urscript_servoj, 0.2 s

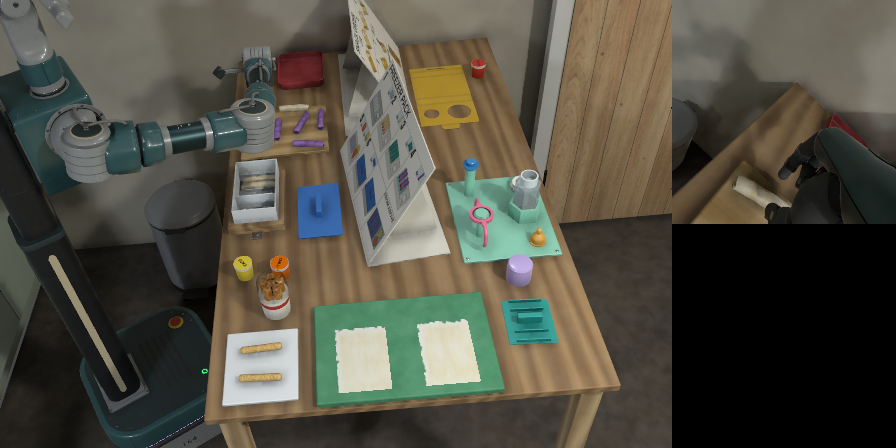R joints 79 10 -91 75 85 -47 -7, 570 177 858, 0 1 -100, 34 94 1, 16, tips 15 25 125, 15 68 126, 6 44 75, -10 40 66, -21 39 59. Torso joints 653. Base. Camera -43 -1378 1995, 33 63 -71, 84 -53 -8
servoj([1.3773, 0.1827, -1.5863, 1.3032, 1.4780, -0.8189, -0.1225])
rq_move(212)
set_thumb([0.015, 0.025, 0.125])
set_index([0.015, 0.068, 0.126])
set_middle([0.006, 0.044, 0.075])
set_ring([-0.010, 0.040, 0.066])
set_little([-0.021, 0.039, 0.059])
set_torso([0.653])
set_base([0.000, 0.000, 0.0000])

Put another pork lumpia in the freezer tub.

servoj([1.3536, 0.1736, -1.6132, 1.2729, 1.4870, -0.7847, -0.1596])
rq_move(236)
set_thumb([0.015, 0.032, 0.125])
set_index([0.015, 0.062, 0.126])
set_ring([-0.010, 0.040, 0.065])
set_little([-0.021, 0.039, 0.060])
set_base([0.000, 0.000, 0.0001])
